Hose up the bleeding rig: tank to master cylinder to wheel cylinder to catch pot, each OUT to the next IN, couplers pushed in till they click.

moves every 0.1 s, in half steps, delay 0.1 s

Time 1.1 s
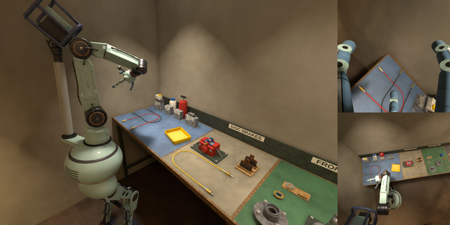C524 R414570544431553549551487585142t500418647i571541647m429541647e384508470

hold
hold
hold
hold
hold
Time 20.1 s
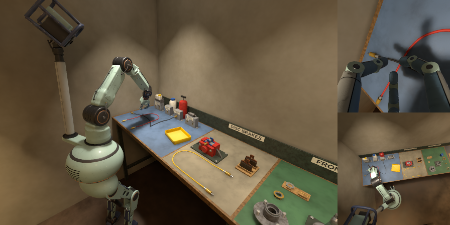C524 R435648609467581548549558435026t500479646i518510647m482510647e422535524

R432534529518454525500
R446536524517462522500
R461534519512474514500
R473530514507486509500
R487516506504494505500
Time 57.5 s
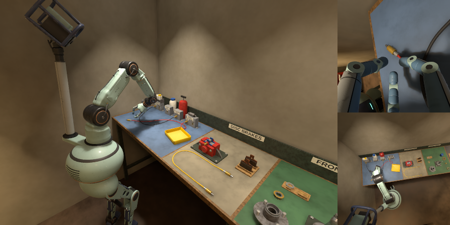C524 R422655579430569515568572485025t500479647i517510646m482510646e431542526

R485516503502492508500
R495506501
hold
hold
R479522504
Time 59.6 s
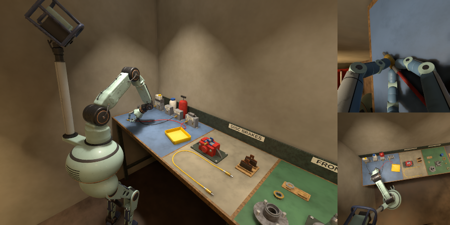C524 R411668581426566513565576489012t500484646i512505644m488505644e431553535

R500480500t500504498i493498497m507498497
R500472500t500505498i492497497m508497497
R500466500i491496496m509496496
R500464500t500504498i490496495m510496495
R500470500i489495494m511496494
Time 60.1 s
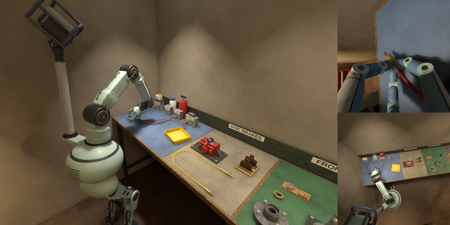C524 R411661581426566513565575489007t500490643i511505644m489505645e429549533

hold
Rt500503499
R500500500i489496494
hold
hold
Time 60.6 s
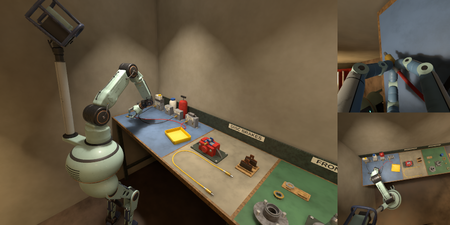C524 R411658581426566513565576489006t500490643i511505644m489505644e429546531

R503482502499508495500
R506462506498516487500t500507496i484493490m516493490
R512446512497526482500t500508496i482493489m518493489
R517440519494538478500i482493488
R521440524497544477500i481493488m518493488
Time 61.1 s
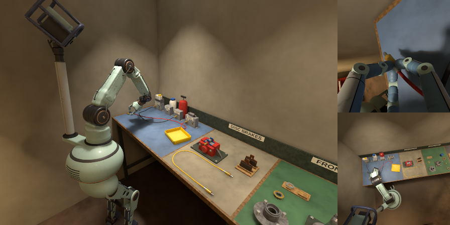C524 R413650584436573522570568477005t500491643i510505644m489505644e424537526

R524446526499544478500
R526452527499544483500m519492488
R527458530499546486500
R530466532501546487500m519493488
R530472532502546489500
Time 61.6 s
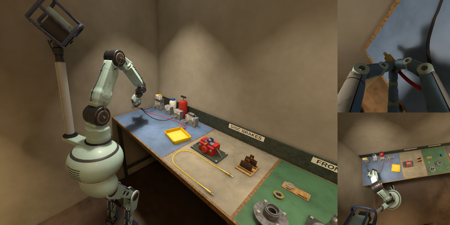C524 R421636592464583543563556446005t500491643i510505644m489505644e414523512

R532478533502548492500
R531482534504548493500
R531490534505548496500
R532496535505548496500
R534504536505548499500t500506497i480493487
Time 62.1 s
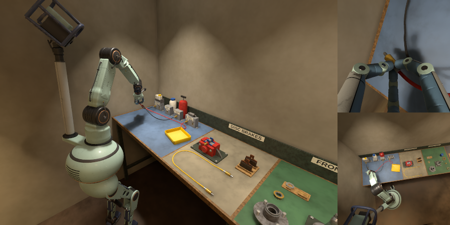C524 R431632601491583556536555424005t500492643i510505644m489505644e409520509

R533508538507546500500
R529512533507540500500m520493488
R523512528504534500500i480494487
R522516525504532500500
R523518528506532501500
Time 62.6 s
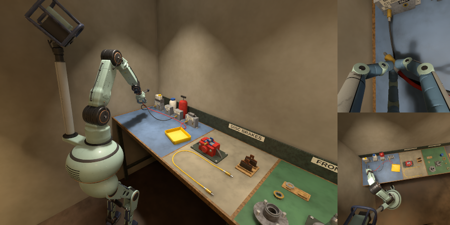C524 R439634610512580559508558419005t500491643i510505644m489505644e408523514

R524520526506532501500i479494487m520494487
R522522525507532500500
R521524527507530500500t500505498
R523528528509530501500
R527536532512536500500
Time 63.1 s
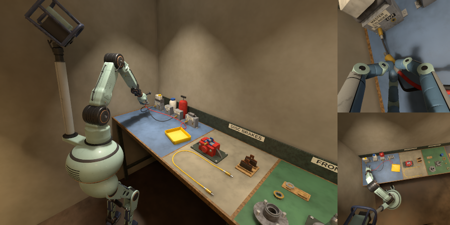C524 R447641617530576558481564425005t500492643i510505644m489505644e409529523

R533548538514542499500
R537554540517544499500
R535556539517542499500m521494487
R532554535518538497500i478494486
R530546532518532497500
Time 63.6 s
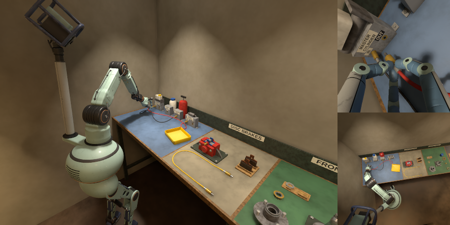C524 R457654627552568552457573448005t500492643i511505644m490506644e410544538

R526534527514522496500
R520522521508510498500t500504498i478495486
R512510512504504498500m521493487
hold
hold
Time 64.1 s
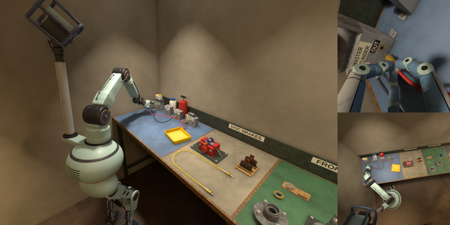C524 R463661632561562549452579461005t500492643i511505644m490506644e411556546

hold
hold
R505502503503502499500m521493486
R510502506504504498500
R513502510503504495500t500503498i477495485
R511500509503504495500
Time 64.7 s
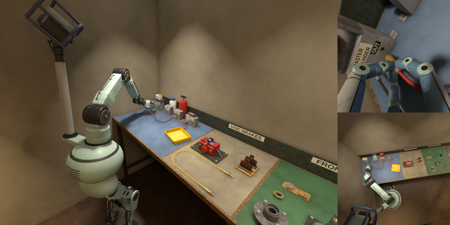C524 R463661633562561550452579462005t500492643i511505644m490506644e411557546

R507500504i478495486
R502500501t500503499i477495486
R500500500500502500500
R500500500i477495485
hold
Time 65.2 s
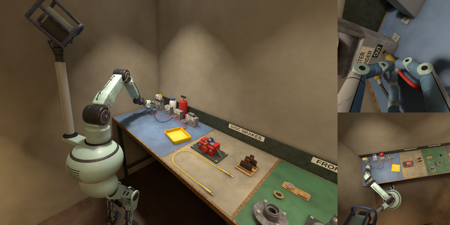C524 R465661634565559549453581465006t500491643i510505644m490506644e411558547

hold
R502500501501500498500i477496486
R502502504
R506502506503500499500
R509500505
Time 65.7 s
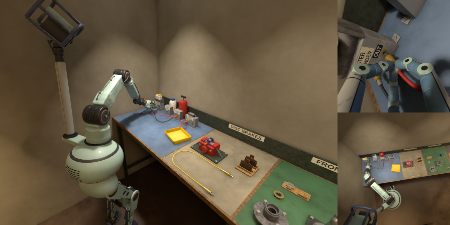C524 R466661634565558549454581465006t500491644i510505644m490506644e411559548

R509498505i477496485
R509500508
R512500512t500502499m520494487
R517500515
R522500518i477495486
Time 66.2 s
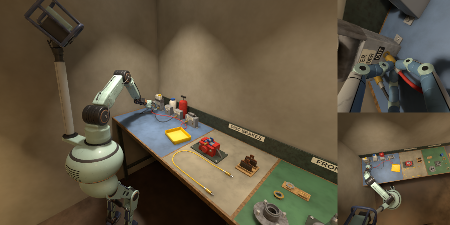C524 R467661636565558550454582465006t500492643i510506644m489506644e412560548

R523500516
R526500520501500498500t500507496i484489490m517489490
R527500521
R526498520m516488490
R523498516
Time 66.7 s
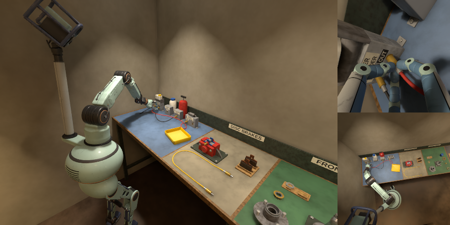C524 R469661637565558550454581465005t500495641i511509644m490508644e413562548

R513500510
R505502503
R501504498i482488489
R498504496t500503498i487491492m512491492
R499504497t500502499i495498498m505498498
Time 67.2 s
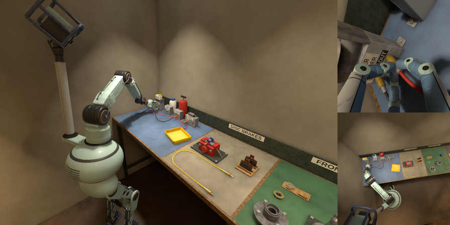C524 R469661637565558550454582465004t500494641i511506644m490507644e413561548

R501502498500500500500t500501499i501503500m500503500
Rt500498499i503504500m498504500
Rt500498500i503504500m497504500
Rt500498500m498502500
Ri500501500m499501500
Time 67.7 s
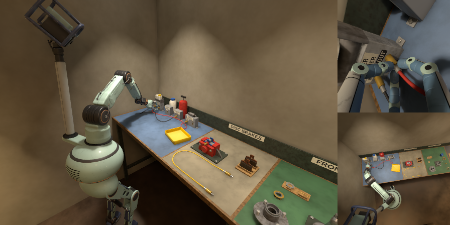C524 R469661637565557550454582465011t500492641i514509645m487510644e413561548

Ri499500500m501500500
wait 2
R493488496
R488472486
R492460458497502501500t500497501i501500500m499500500
R502456429494504503500t500493503i502500501m497500501
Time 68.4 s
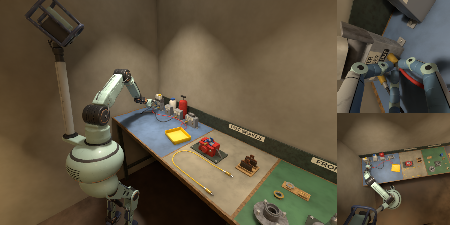C524 R468658636565557550454582465012t500491641i514510645m487510644e412558547

R516460405492506505500t500491504i503501501m496500501
R528468389491508507500t500492504i503501502m496500502
R532476382490512506500i503501501
R534480383490514506500t500497501i502500501
R535484381490514506500
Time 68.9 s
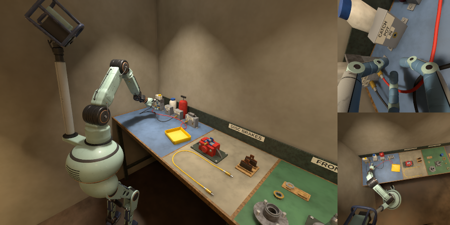C524 R473648606566564540448577463024t500481646i517511646m483510646e413540533

R536488384491514504500m499500500
R538490381491518504500
R537492382492520505500
R537494382492520505500
R539494383494520503500
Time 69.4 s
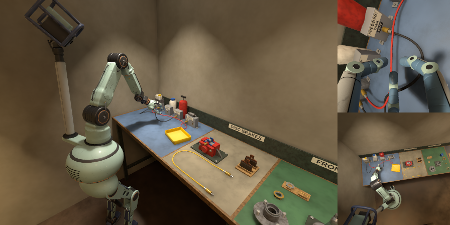C524 R482645577567569528440572466025t500480646i518510647m482510647e416528519

R539496383494522503500
R539496383494522503500
R539498383494524503500
R539498383496526502500
R538500385496526502500
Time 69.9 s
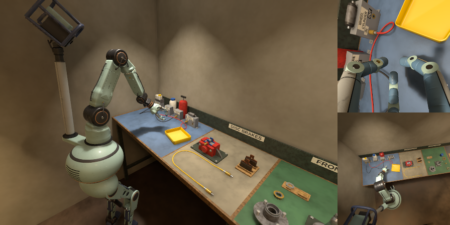C524 R492644545569572511432569475025t500480646i518510647m482510647e419522507

R538500385495526501500
R540500384496528500500
R539502386497530501500
R539504386497530501500
R540504384498530499500
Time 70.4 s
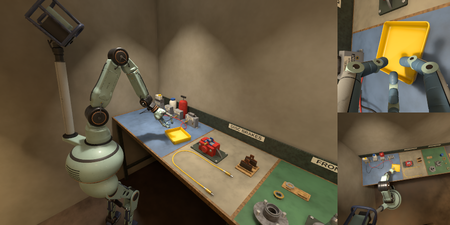C524 R503644509567573490426567493025t500480646i518510647m482510647e424520498

R539504386498530499500
R539506386498530499500
R540506384499530497500
R540506384499530497500
R541506387500530496500
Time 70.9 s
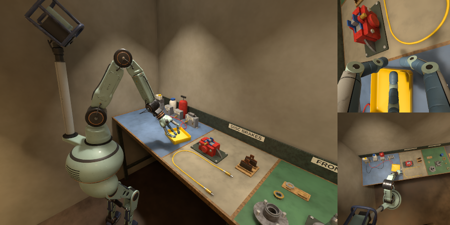C524 R513645476563573472428568514025t500480646i518510647m482510647e432522490

R541508387500530496500
R541510387500528496500
R542510385500526496500
R542512385501526494500
R542512385500524493500
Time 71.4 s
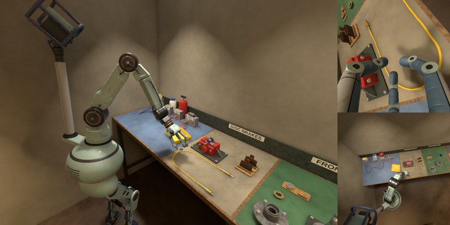C524 R524648444555571457436570533025t500480646i518510647m482510647e444527480

R541514387500524493500
R540516389501522491500
R540520384501522491500
R540522389501520491500
R537522401501516491500
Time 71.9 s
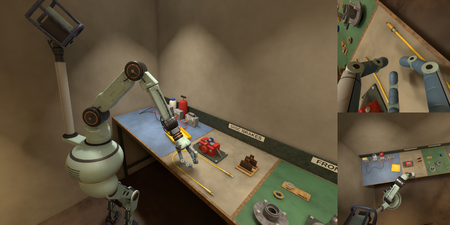C524 R534652412550568446450573546025t500480646i518510647m482510647e456536465

R532522419500512493500
R525524443499508495500
R517522464498506496500
R510512483
hold
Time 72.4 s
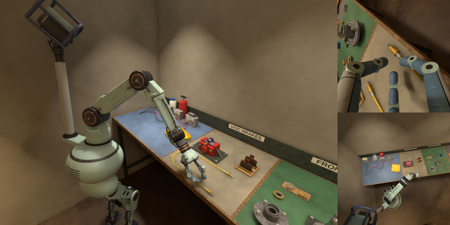C524 R540658394548566442458575550025t500480646i518510647m482510647e463546454

hold
R499500502
R501504498
R510520483
R519536467
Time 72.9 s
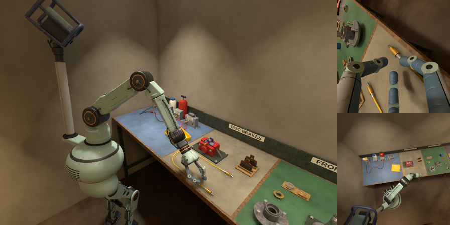C524 R541659394548565442458576550025t500480646i518510647m482510647e464547454

R522538467
R518530473501500498500
R509522484
R503516495
R500512500
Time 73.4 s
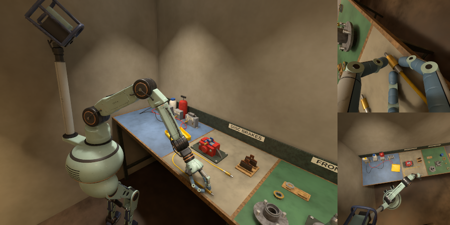C524 R545667387548565442458576551024t500480646i517508646m482508646e469555449

Ri501504501m500503501
Rt500501500i498502500m502502500
Rt500505498i493500498m506500498
Rt500508497i489497496m511497496
Rt500509496i488497495m512496495
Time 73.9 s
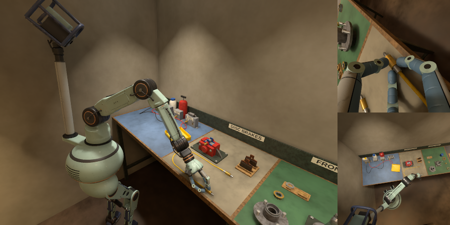C524 R545667387548565442459576551019t500481646i516505645m484506645e469556448

Rt500506498i492498497m509498497
Ri492498497m508498497
Rt500504498
Rm508498496
R500498500t500504498i492498496
R500490500m509498496
R500480500t500503499i491497496
R500472500
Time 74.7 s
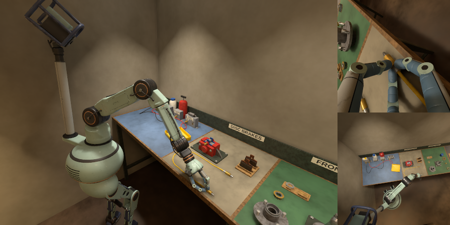C524 R545667387548565442458576551007t500488643i511504643m489504643e469556448

R500468500
R500462500i491498495
R500468500m509497495
Rt500501500
hold
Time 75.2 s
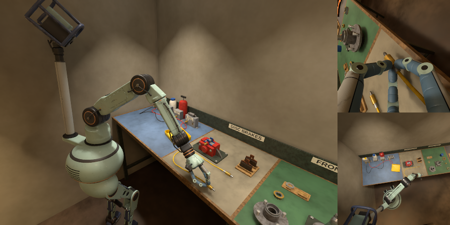C524 R545658387548565442458576551007t500488643i510504644m489504644e465550450

hold
Rm510498495
R499486509502498501500t500506497i485495491m515495491
R498464522502494504500t500507496i484494490m517494490
R495444544503486506500i483494490
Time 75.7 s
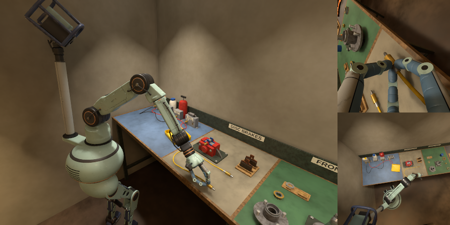C524 R545657388548566442458575551007t500489643i510504644m489504643e465549450

R493432570507478509500t500506497i483494489
R491436585507474509500t500505498
R492446588508474507500m517494489
R491458583508474507500i482494489
R491468574506476506500m518494489
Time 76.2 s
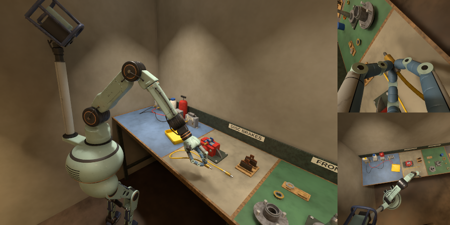C524 R543641407554572456444570545006t500490643i510504643m489504643e453534459

R493474575505476503500
R493478575505476503500
R491484574507476504500
R491486574506476501500
R492488577506476501500t500504498i481494488
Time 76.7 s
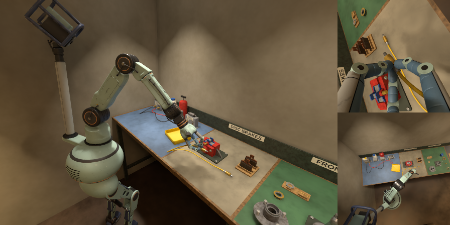C524 R542634428560575473432566534006t500490643i510504644m489504643e445526466

R491490578506474501500
R490494580504474500500i481495488
R491496583505474499500
R492502581505472499500
R493502579505472496500
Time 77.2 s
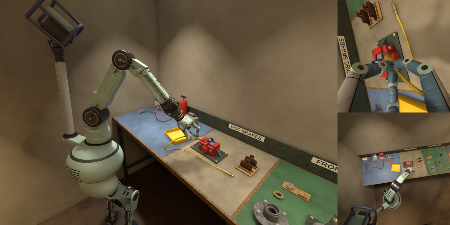C524 R540631451563577491425563519006t500490643i510504644m489504643e439522472

R491508585505472496500m519495489
R491510590504470498500
R490516599504468498500i480495488
R491524611505464496500t500503499
R492530616504462493500m519494488
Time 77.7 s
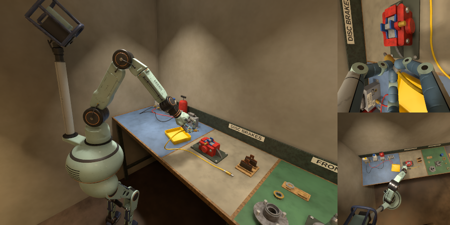C524 R538633476565575512424565500006t500490643i510504644m489505644e438522477

R494534617503464490500i480496487
R493540614503466490500
R495548615503466490500
R499554611503468488500
R500560609502468485500
